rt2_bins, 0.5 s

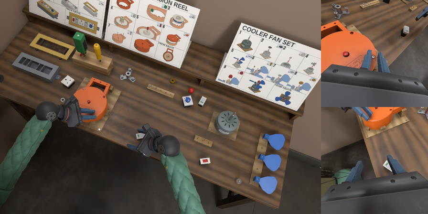R 670 -24 101, 7 72 -69, 99 -11 -1, 72. L 697 205 74, 52 -58 -63, -74 -67 0, 19. Base. Camera 350 -184 1201, 42 10 -90, 41 -91 9

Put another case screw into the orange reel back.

0 128 128 128 128 128 128 89 147 115 149 128 126 131 205 128 128 128
